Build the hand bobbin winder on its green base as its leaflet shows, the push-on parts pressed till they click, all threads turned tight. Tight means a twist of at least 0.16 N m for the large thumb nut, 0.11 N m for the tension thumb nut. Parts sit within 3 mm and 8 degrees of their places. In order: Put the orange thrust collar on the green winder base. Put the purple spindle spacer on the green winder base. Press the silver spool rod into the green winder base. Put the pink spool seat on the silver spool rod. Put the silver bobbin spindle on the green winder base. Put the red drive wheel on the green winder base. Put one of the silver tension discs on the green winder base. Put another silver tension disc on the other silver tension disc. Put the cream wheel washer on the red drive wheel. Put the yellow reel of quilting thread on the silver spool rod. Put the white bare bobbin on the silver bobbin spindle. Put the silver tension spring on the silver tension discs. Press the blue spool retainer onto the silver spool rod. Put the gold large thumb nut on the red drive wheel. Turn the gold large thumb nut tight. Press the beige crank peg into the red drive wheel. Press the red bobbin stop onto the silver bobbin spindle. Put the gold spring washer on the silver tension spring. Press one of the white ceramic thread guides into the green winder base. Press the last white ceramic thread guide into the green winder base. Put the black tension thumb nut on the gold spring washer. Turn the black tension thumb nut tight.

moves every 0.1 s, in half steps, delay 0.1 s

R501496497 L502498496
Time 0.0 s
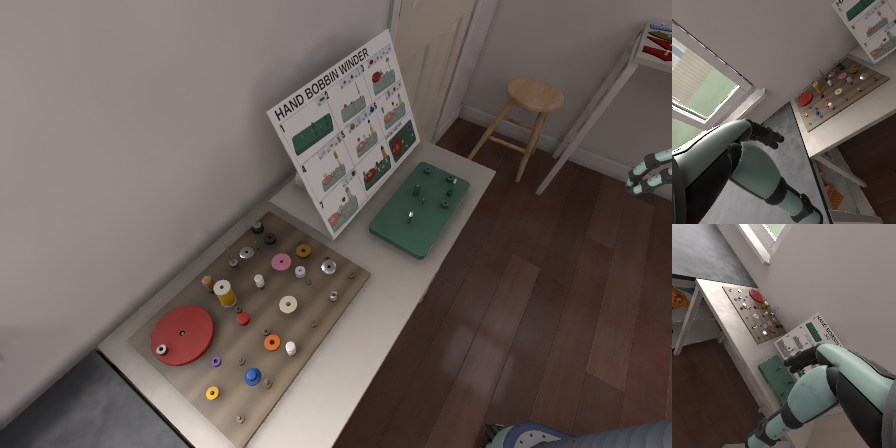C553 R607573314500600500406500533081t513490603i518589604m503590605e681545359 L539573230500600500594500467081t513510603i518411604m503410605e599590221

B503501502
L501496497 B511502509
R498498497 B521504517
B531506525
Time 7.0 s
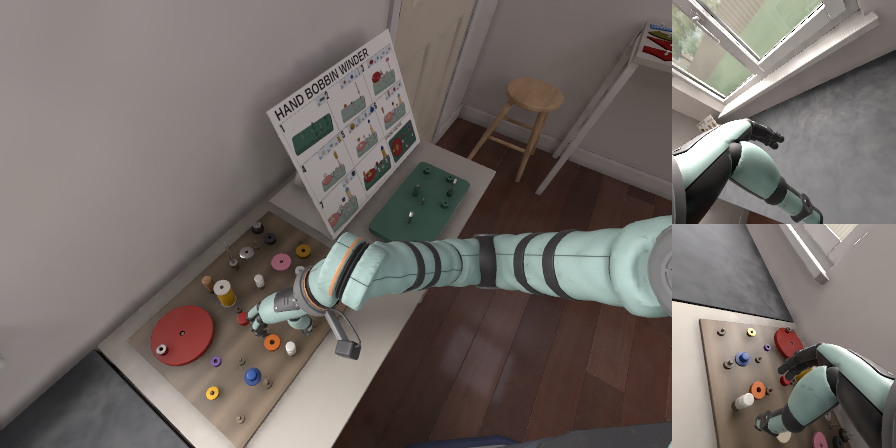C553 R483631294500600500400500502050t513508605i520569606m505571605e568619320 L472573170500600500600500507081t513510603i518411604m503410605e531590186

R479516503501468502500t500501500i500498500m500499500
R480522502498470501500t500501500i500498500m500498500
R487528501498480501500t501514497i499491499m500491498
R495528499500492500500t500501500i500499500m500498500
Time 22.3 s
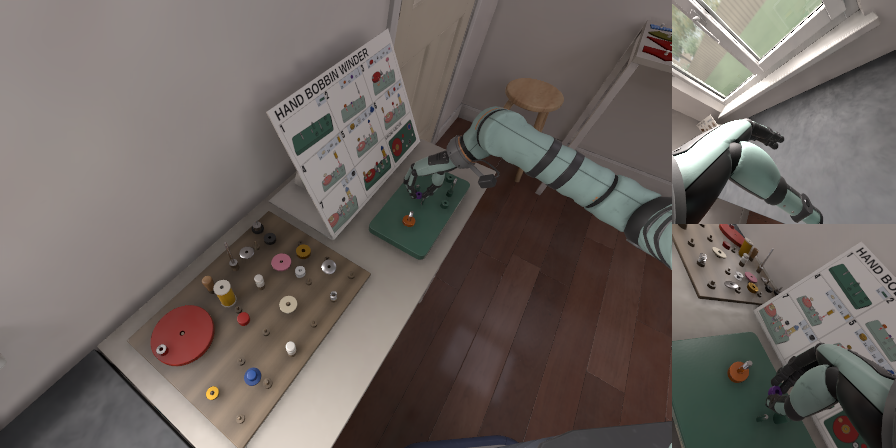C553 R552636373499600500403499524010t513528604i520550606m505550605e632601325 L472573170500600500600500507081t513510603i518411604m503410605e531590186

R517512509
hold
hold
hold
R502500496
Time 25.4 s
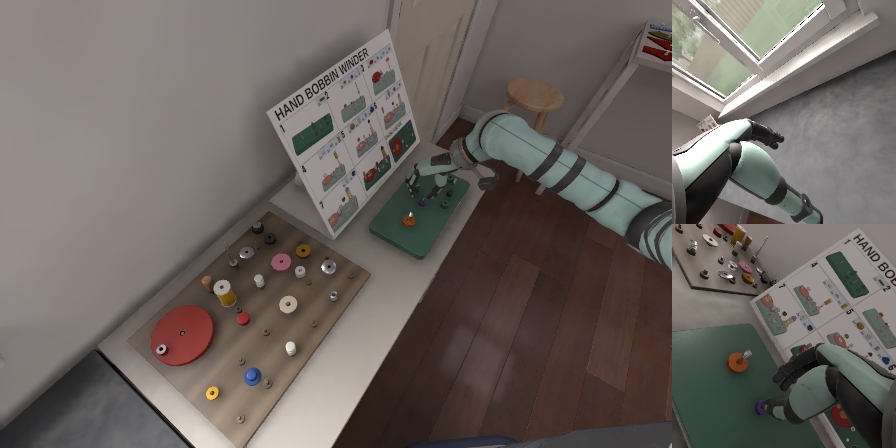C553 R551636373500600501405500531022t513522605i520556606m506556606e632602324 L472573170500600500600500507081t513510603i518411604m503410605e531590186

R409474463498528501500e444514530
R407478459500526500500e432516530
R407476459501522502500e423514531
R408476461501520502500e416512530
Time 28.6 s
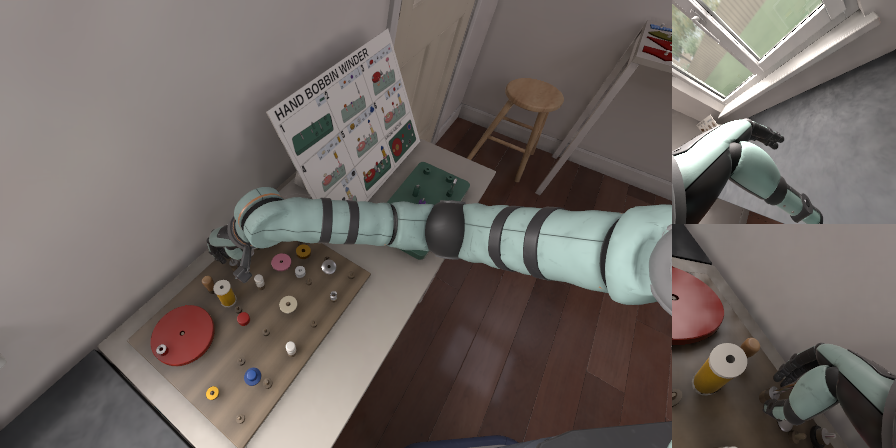C553 R454644332500600500410500543023t513522605i520557606m506557606e550605324 L472573170500600500600500507081t513510603i518411604m503410605e531590186

R503496498
hold
Rt500504500i500495500m500496500
Rt500506500i500493500m500494500
Ri500493500m500494500
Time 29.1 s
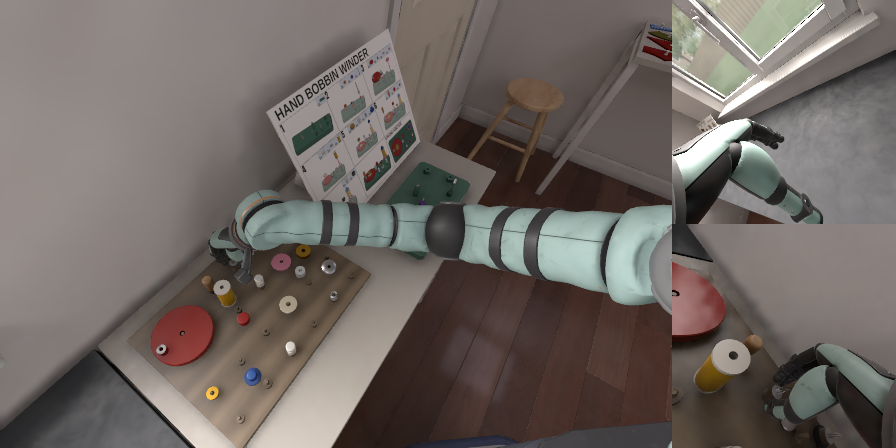C553 R454645332500600500410500543019t513524605i520555606m506555606e550605324 L472573170500600500600500507081t513510603i518411604m503410605e531590186

Rt500505500i500494499m500494499
Rt500502500i500497499m500498499
Rt500507497i499495498m500497498
Rt501514495i499493498m499494497
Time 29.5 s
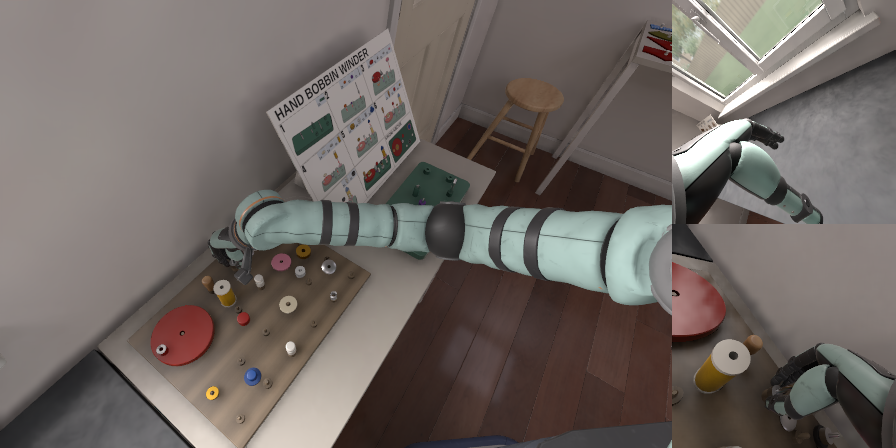C553 R454645332500600500410500543011t513526605i520550606m506550605e550605324 L472573170500600500600500507081t513510603i518411604m503410605e531590186

Rt502518493i498492497m499492497
Ri498491497
Rm500492497
hold
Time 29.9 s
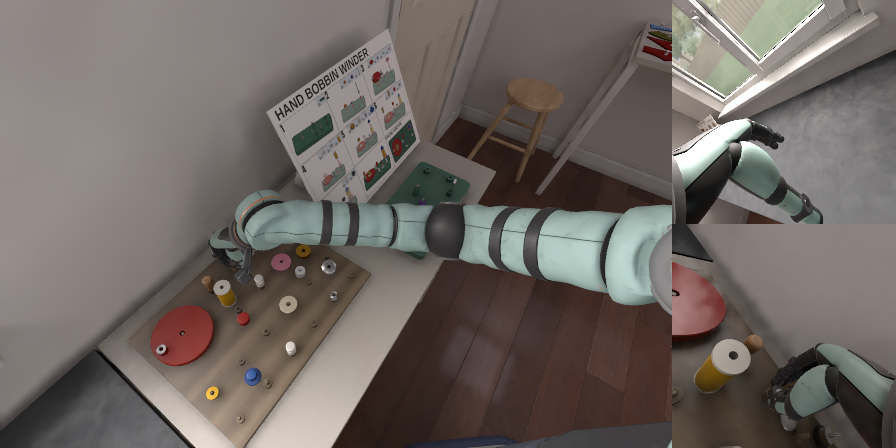C553 R454645332500600500410500543008t513529604i520549606m505549605e550605324 L472573170500600500600500507081t513510603i518411604m503410605e531590186

hold
R501486497
R502472496
R503456498
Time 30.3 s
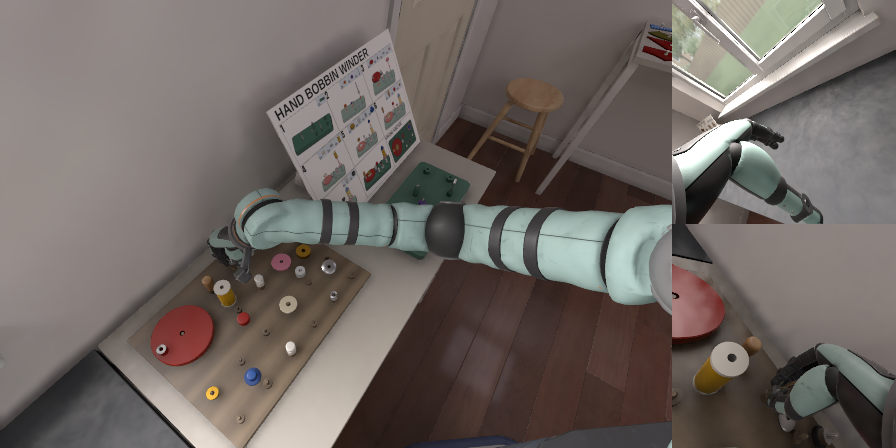C553 R454643332500600500410500543008t513529604i520549606m505550605e550605324 L472573170500600500600500507081t513510603i518411604m503410605e531590186

R510444501
R545448506
R580462511498498501500
R600478516
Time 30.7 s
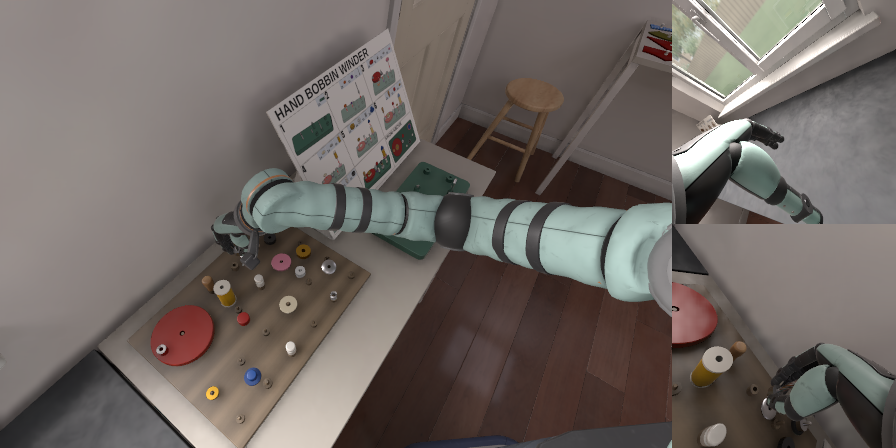C553 R460633333499600501410499543008t513529604i520549606m505549605e553604328 L472574170501600500600499507081t513510603i518411604m503410605e531590187

R608492518499498498500
R608500523
R605502529
R602502533499502498500e596496514
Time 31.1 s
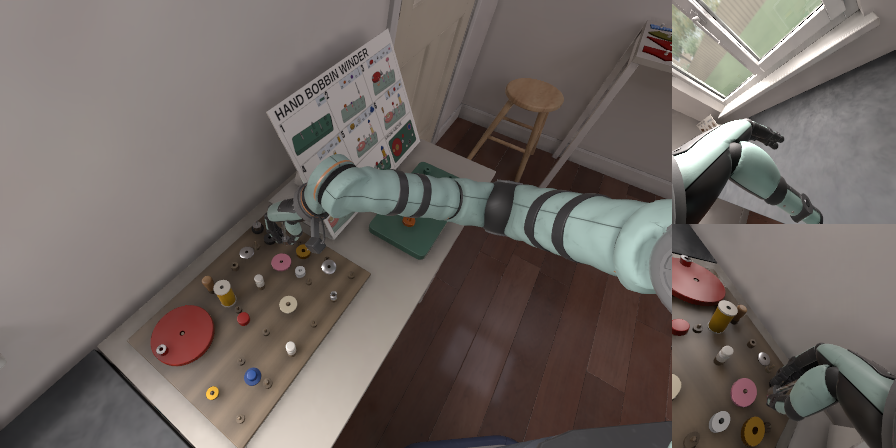C553 R483632339499600500409499541008t513529604i520549606m505549605e574605336 L472573170500600500600500507081t513510603i518411604m503410605e531590186

R601502538499504498500e596494506
R600502544501506497500e594490503
R598502549501506497500e591486498
R595502556499508498500
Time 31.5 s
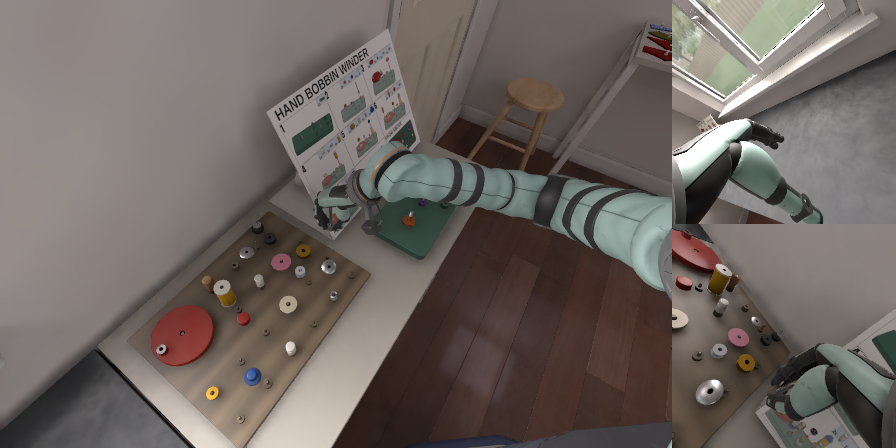C553 R505633349500600500410499544008t513529604i520549606m505549605e596604339 L472573170500600500600500507081t513510603i518411604m503410605e531590186

R591502561500510500500
R587502563502512499500
R585500566502514499500
R581500571500516500500
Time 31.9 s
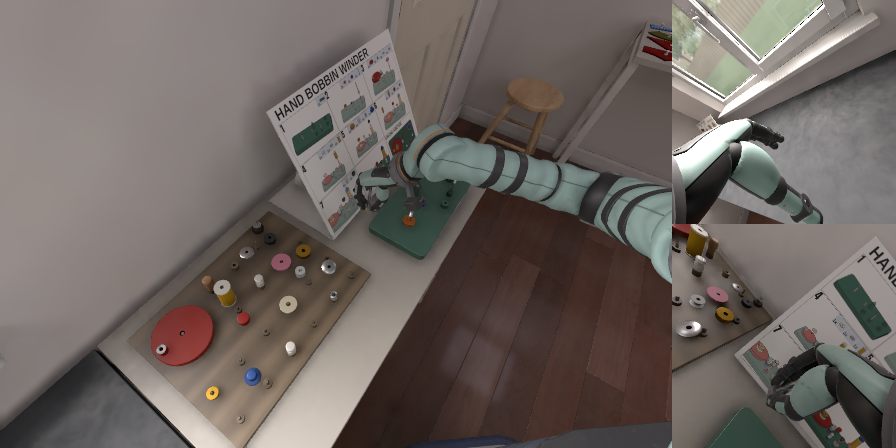C553 R524634363500600500414500551008t513529604i520549606m505549605e615600337 L472573170500600500600500507081t513510603i518411604m503410605e531590186

R579502572500518500500e541492483
R579502572502518499500e533492485
R581500571501520497500e530490487
R578500570502522499500
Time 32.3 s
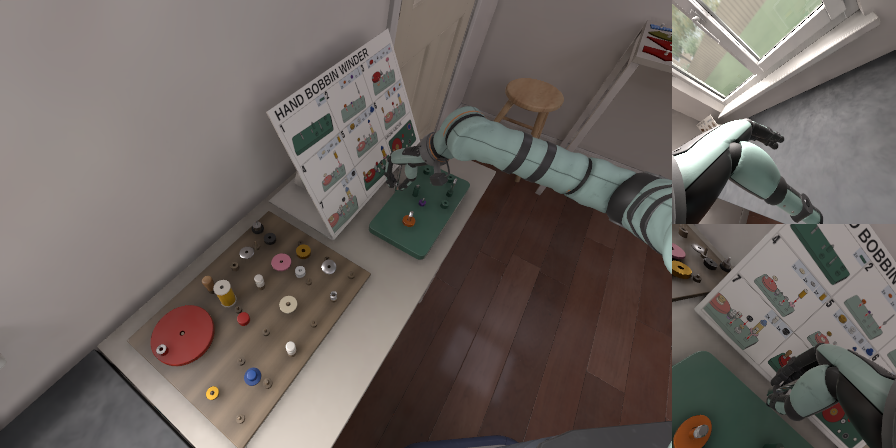C553 R541635380500600500422500562008t513529604i520549606m505549605e625597334 L472573170500600500600500507081t513510603i518411604m503410605e531590186

R577502569502522499500
R572502564500520500500
R565502560502520499500
R549506545502516499500
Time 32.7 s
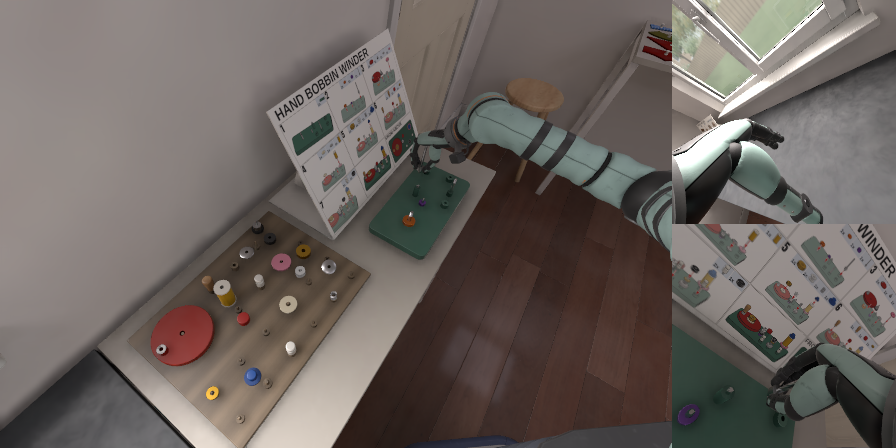C553 R557636396500600499432500574008t513529604i520549606m505549605e630595332 L472573170500600500600500507081t513510603i518411604m503410605e531590186

R532508528502510499500
R516506512
hold
hold
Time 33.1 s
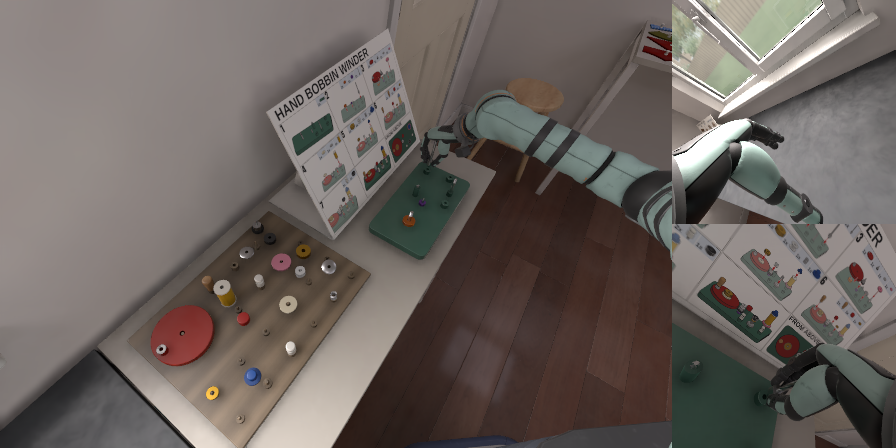C553 R563638402500600500437500578008t513529604i520549606m505549605e630594332 L472573170500600500600500507081t513510603i518411604m503410605e531590186

hold
hold
R501500497
R501504497
R501508497
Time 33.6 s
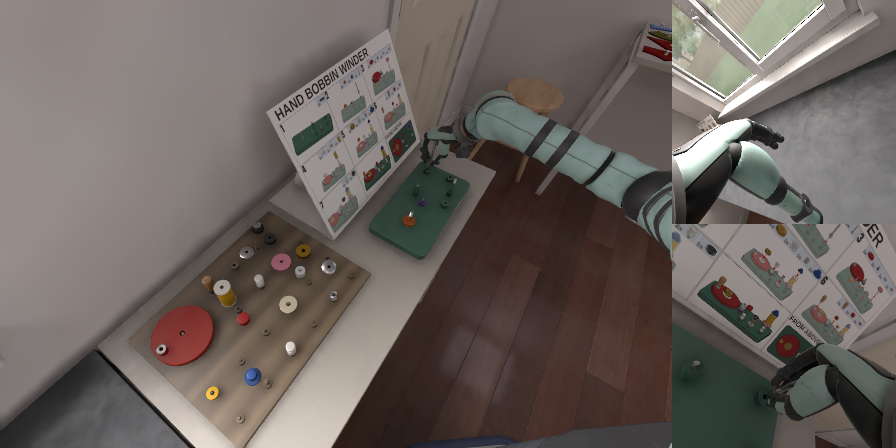C553 R562638401500600500437500578008t513529604i520549606m505549605e630595332 L472573170500600500600500507081t513510603i518411604m503410605e531590186

R501508497
hold
hold
hold
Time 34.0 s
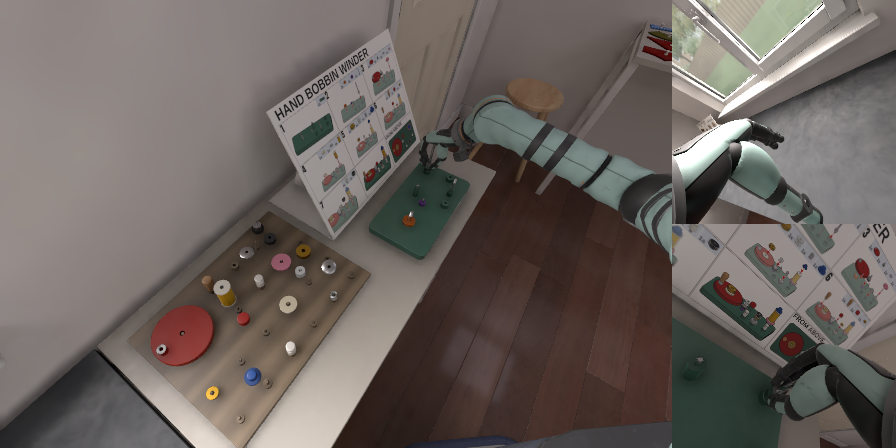C553 R562640401500600500437500578008t513529604i520549606m505550605e629596332 L472573170500600500600500507081t513510603i518411604m503410605e531590186

R503502498t502520492i498488495m499490495
R503508498t502522491i498487495m499489494
R501512497
R501514497
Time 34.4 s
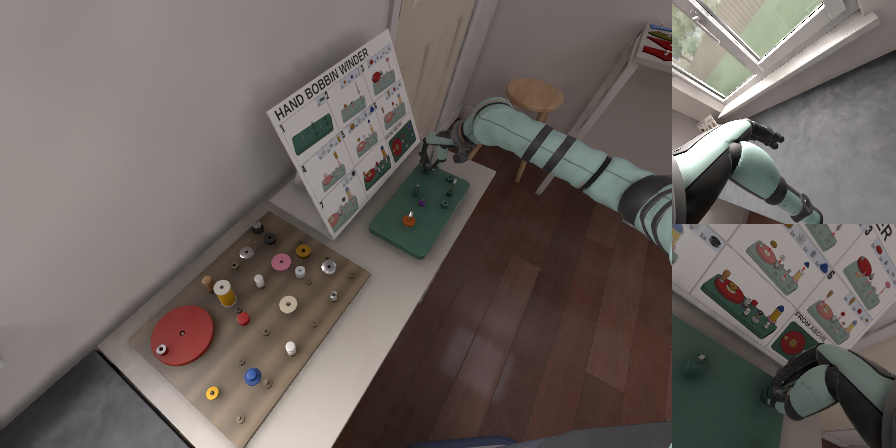C553 R562642401500600500437500578007t513529604i520548605m505549605e629596331 L472573170500600500600500507081t513510603i518411604m503410605e531590186

R502518499
R502524499
R502524499
R502520499
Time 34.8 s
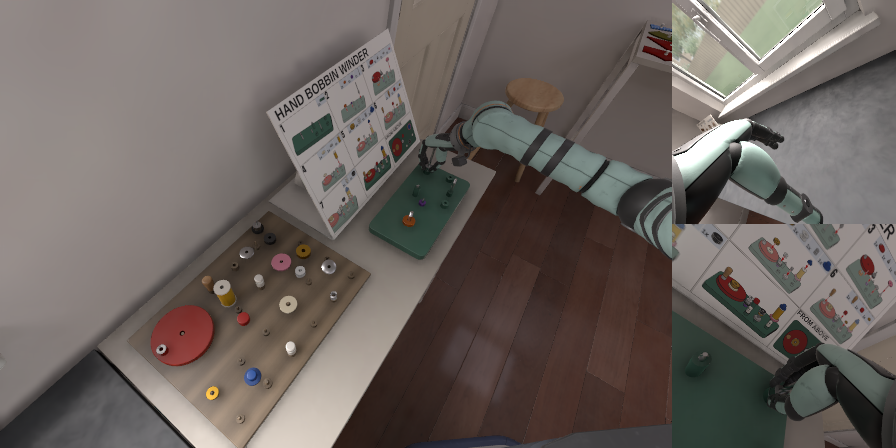C553 R562643401500600501437499578006t512529604i521546605m504549603e628597331 L473573169500600500600500507081t513510603i518411604m503410605e531590186

R502508499
R503496498
R502494499
R502496499
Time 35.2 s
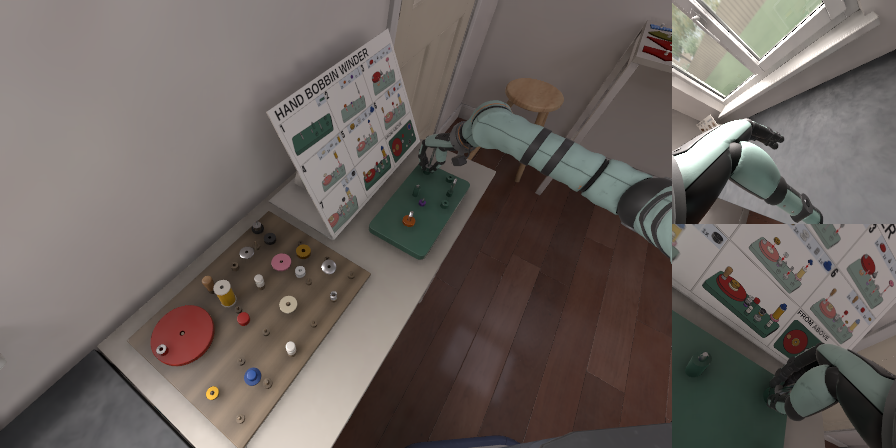C553 R562643401500600501437500578006t512529604i521546605m504549604e629597331 L472574170500600500600500507081t513510603i518411604m503410605e531590186

hold
hold
R502496499t502517494i498493497m500492497
Rt501506498i499498499m500497499
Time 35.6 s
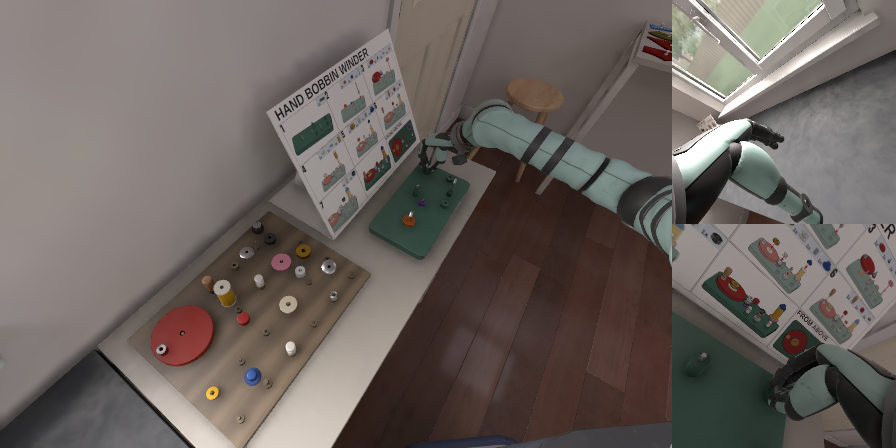C553 R562642401500600500437500578006t512529604i521546605m504549604e629597331 L472573170500600500600500507081t513510603i518411604m503410605e531590186

R502494499t500499500i500501500m500501500
Rt500499500i500501500
R502492496t500498500i500501500m500502500
R502492496t500498500i500502500m500502500
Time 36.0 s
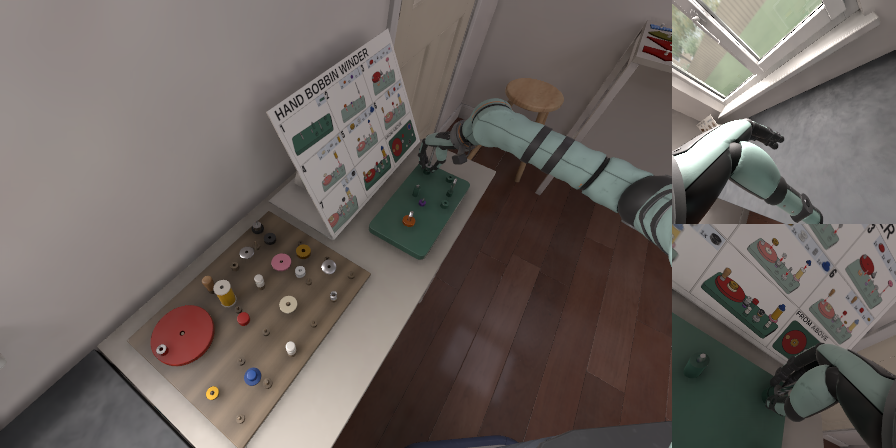C553 R562642401500600500437500578010t512526604i521548605m504550605e629596331 L472573170500600500600500507081t513510603i518411604m503410605e531590186

R502492499t500495500i500507500m500506500
R502492499i499509500m501507500
Ri499506500m501505500
R502494499m501501500
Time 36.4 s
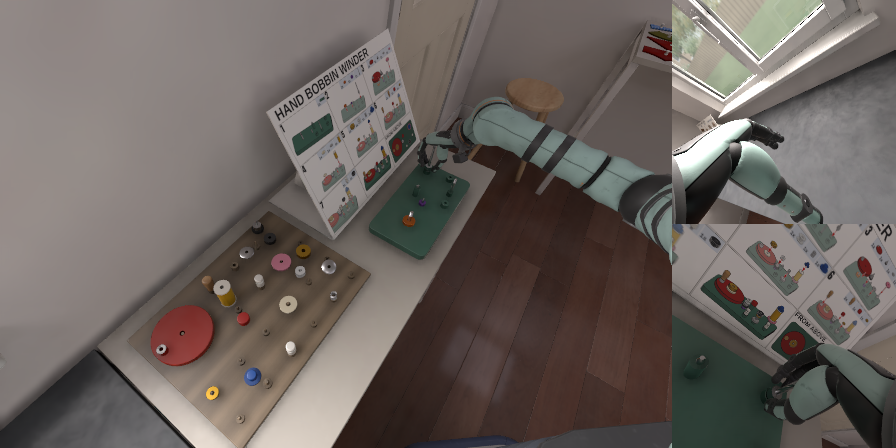C553 R562641401500600500437500578020t512522604i521555605m504556605e629596331 L472573170500600500600500507081t513510603i518411604m503410605e531590186

hold
R502498499
hold
Rm500500501
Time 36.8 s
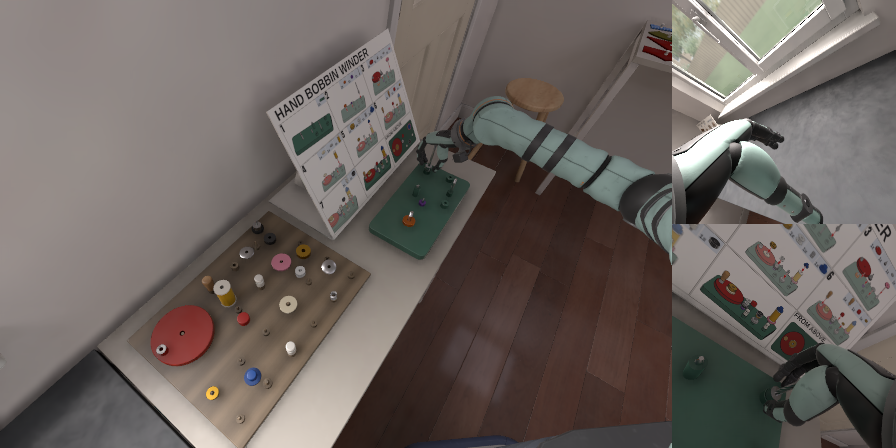C553 R562641401500600500437500578023t512521604i520557605m505557605e629596332 L472573170500600500600500507081t513510603i518411604m503410605e531590186

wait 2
Rt500505500i500495500m500495500
Rm500494500
Ri500495500m500494500
Rt500504500i500495500m500494500
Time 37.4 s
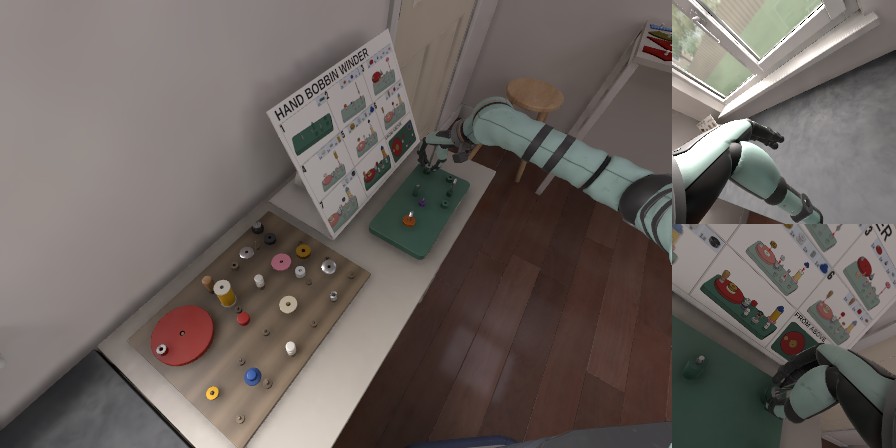C553 R562641401500600500437500578015t512525604i520553605m505552606e629596332 L472573170500600500600500507081t513510603i518411604m503410605e531590186

Rt500504500i500495500
Rt501503499i499499499m500498498
Rt501510496i499497498m500495496
Rt502517493i498494497m499492495
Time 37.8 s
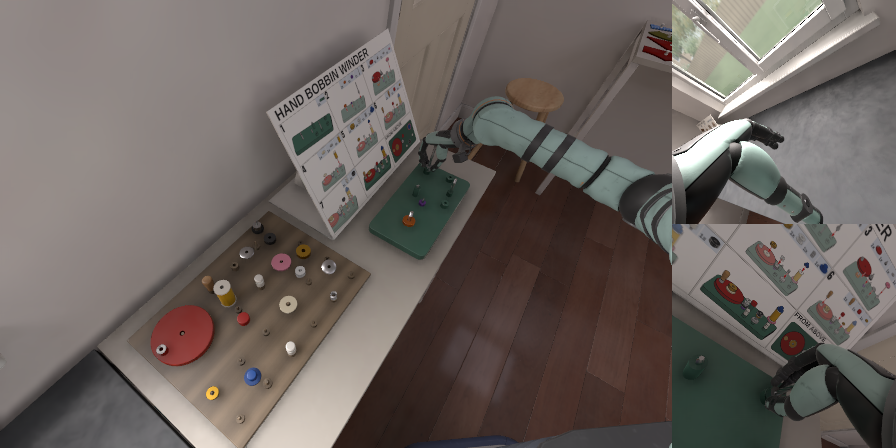C553 R562641401500600500437500578011t513526604i520550605m506550605e629596332 L472573170500600500600500507081t513510603i518411604m503410605e531590186

Rt501515495m499492497
hold
hold
hold
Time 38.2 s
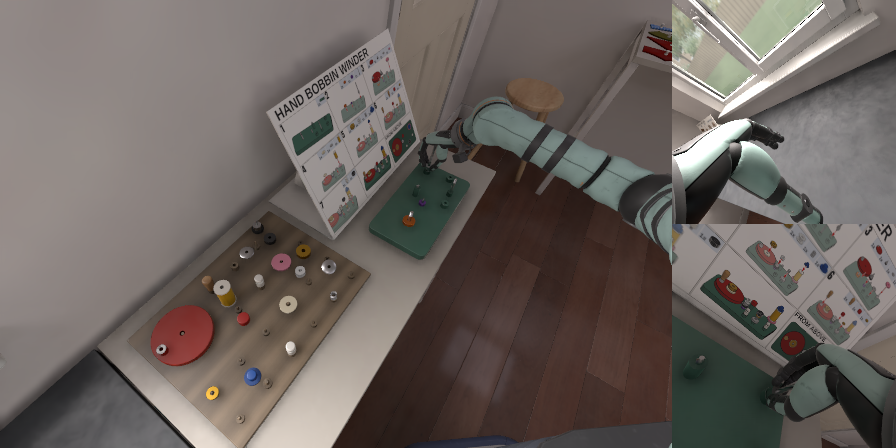C553 R562641401500600500437500578009t513528604i519549605m505549605e629596332 L472573170500600500600500507081t513510603i518411604m503410605e531590186

R502502496t500515495i499493498m500492496
R502508496
R502512499t501516494i499492497m500491496
R502518499t501519492i499491496m500489495
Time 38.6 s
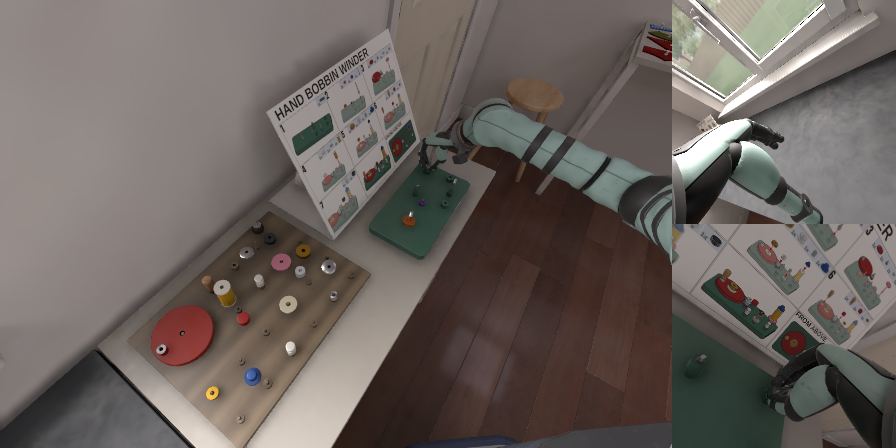C553 R562642401500600501437500578008t513529604i519549605m505549605e629596331 L472573170500600500600500507081t513510603i518411604m503410605e531590186

R502522499t501522491i499490496m500488495
R502524499t502523490m499488494
R502524496t503524490
R503520498
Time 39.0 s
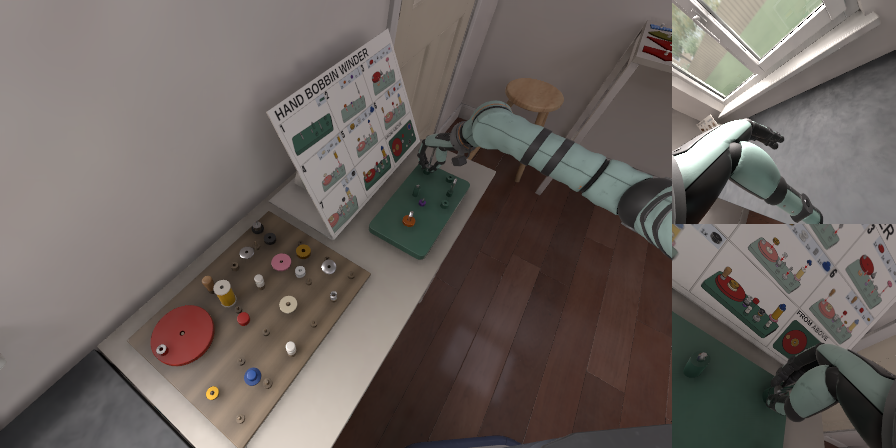C553 R562643401500600501437499578007t513528604i520547604m505549604e628597331 L473574170500600500600500507081t513510603i518411604m503410605e531590186

R504506500e498508497
R504494500
R503492501
R502492499
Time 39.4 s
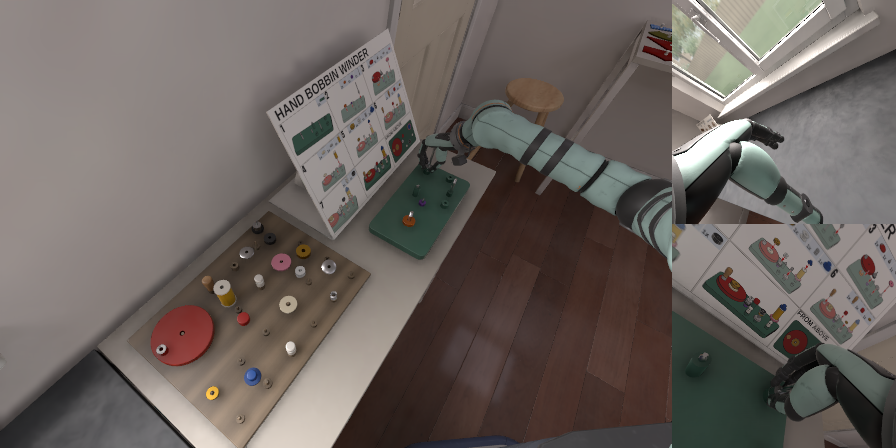C553 R562642401500600500437500578007t513529604i520547604m504549604e629597331 L472574170501600500600499507081t513510603i518411604m503410605e531590186

hold
hold
Rt501517493i498493497m500491496
R502492499t500506498i499498499m500497499
R502490499t500499500i500501500m500501500
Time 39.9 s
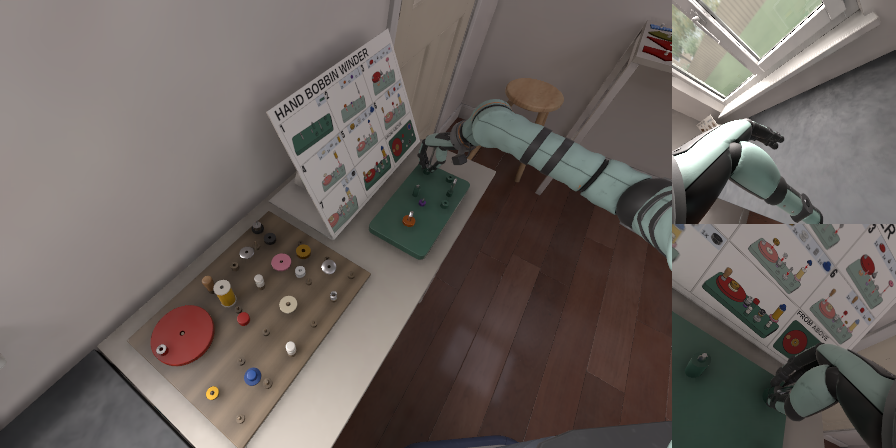C553 R562642401500600500437500578007t513529604i520548604m504549605e629597331 L472573170500600500600500507081t513510603i518411604m503410605e531590186

R502490499t500499500i500501500
Rt500499500i500502500m500502500
R503492498t500499500i500502500m500503500
R501488497t500495500i500506500m500506500
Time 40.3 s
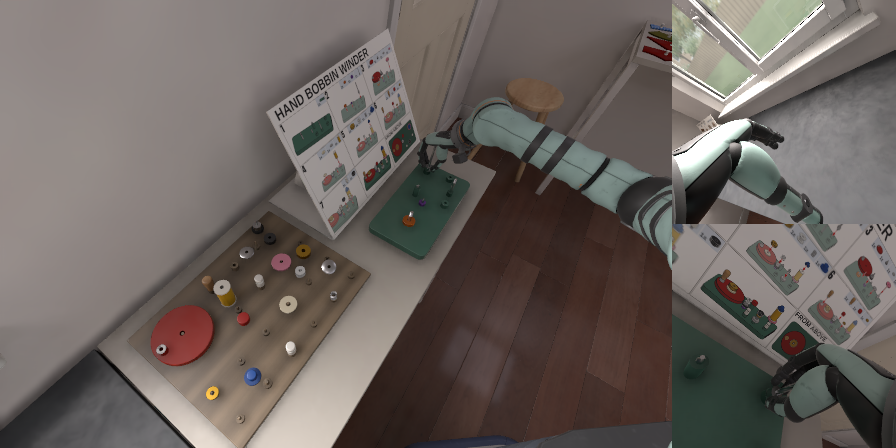C553 R562641401500600500437500578012t513526604i521550604m504551605e629597331 L472573170500600500600500507081t513510603i518411604m503410605e531590186

R496480493500498500500t500489500i500512500m501511500
R481468479500490500500t500485500i500517501m501515500
R462458459500482500500t500488500
R444460443498474501500m501507500
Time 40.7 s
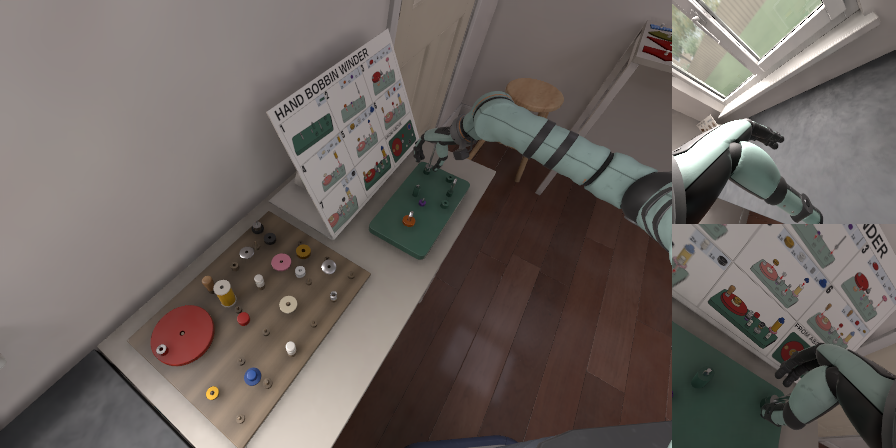C553 R559636398500600500433500575038t513514604i521565605m504565605e630595332 L472573170500600500600500507081t513510603i518411604m503410605e531590186

R433470433498470501500
R427480427500470500500
R425486426498472501500
R425490426498476501500e469512514
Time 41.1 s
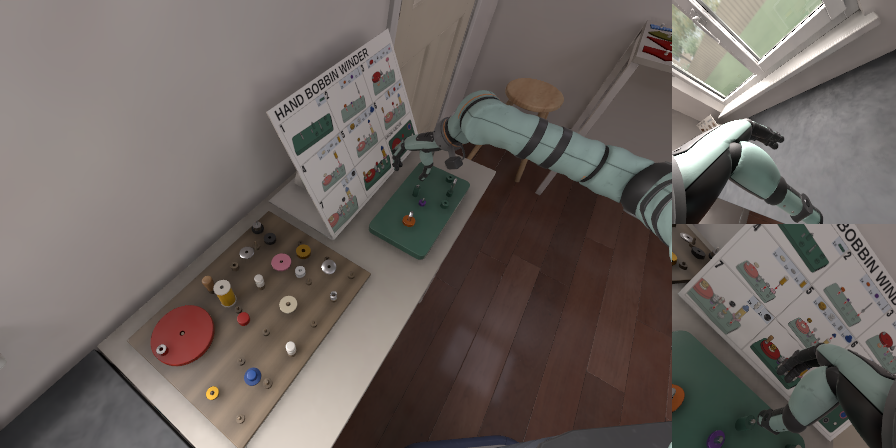C553 R544631383501600501419500559046t513510604i521569605m505569605e629592335 L472573170500600500600500507081t513510603i518411604m503410605e531590186

R425492426499482503500
R425494426499488503500
R425496426500492500500
R425496426500500500500
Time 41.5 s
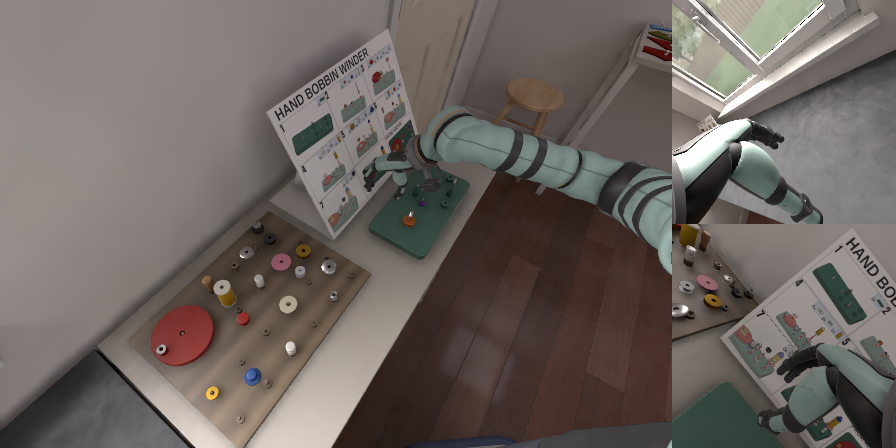C553 R527630366500600501412500548047t513510604i521569605m505569605e621595338 L472573170500600500600500507081t513510603i518411604m503410605e531590186

R424494429498506501500
R421494432498512501500e420526510
R420496433498516501500
R417496437500522500500
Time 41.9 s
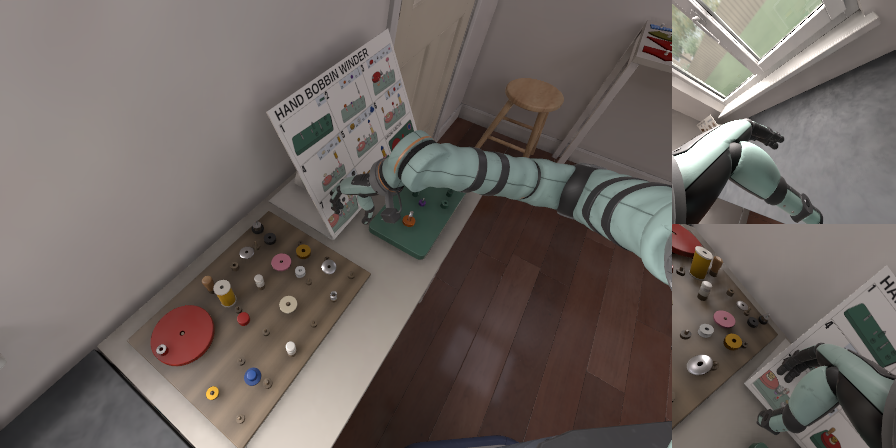C553 R510630350500600500416500554047t513510604i521569605m505569605e605599341 L472573170500600500600500507081t513510603i518411604m503410605e531590186

R414496444501528502500
R409496451499532503500
R408498461498534501500
R416514470500532500500
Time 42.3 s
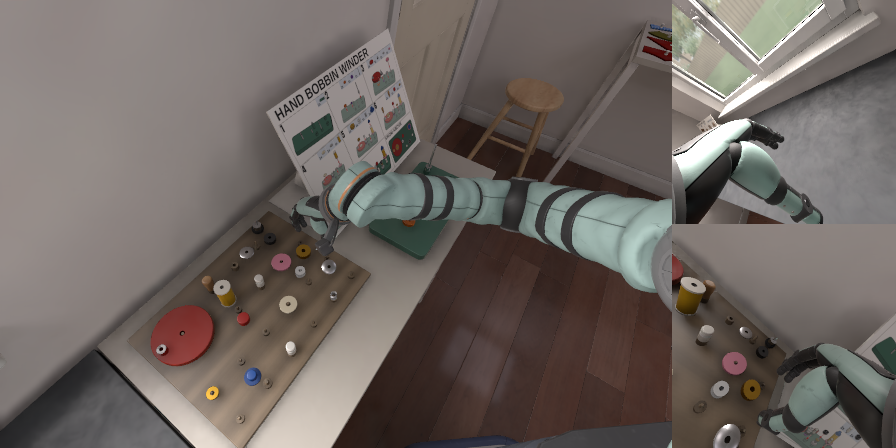C553 R490630339500600500430500571047t513510604i521569605m505569605e581605338 L472573170500600500600500507081t513510603i518411604m503410605e531590186

R432530479501526502500
R461538488501516502500
R485536495501506502500
R499522498
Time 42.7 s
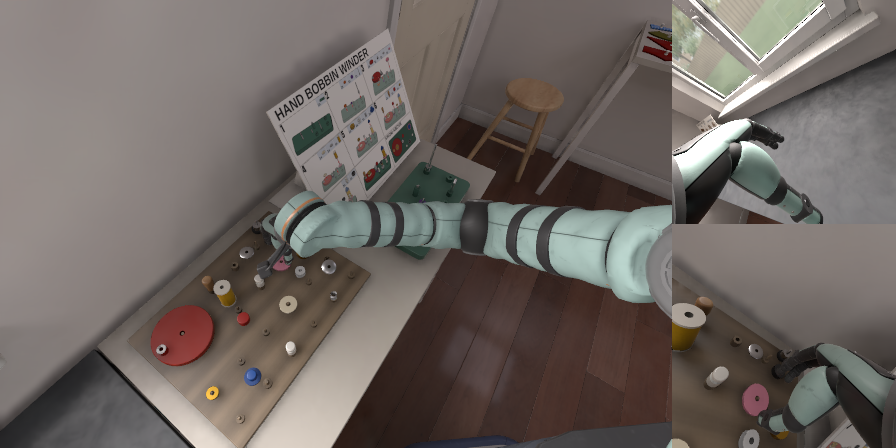C553 R477638335501600500443500582047t513510604i521569605m505569605e563609329 L472574170500600500600500507081t513510603i518411604m503410605e531590187

hold
hold
hold
R502512499
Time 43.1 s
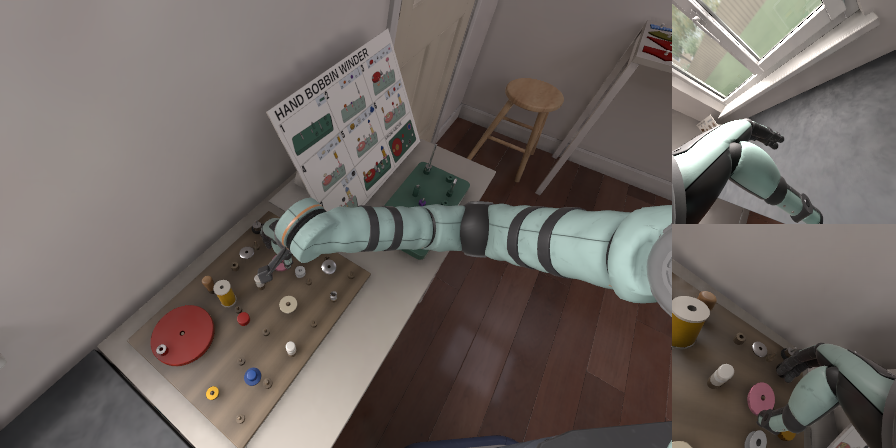C553 R477640335500600500443500582047t513510604i521569605m505569605e563610329 L472573170500600500600500507081t513510603i518411604m503410605e531590187

R502528499
R502530499
R503526498
R503514498
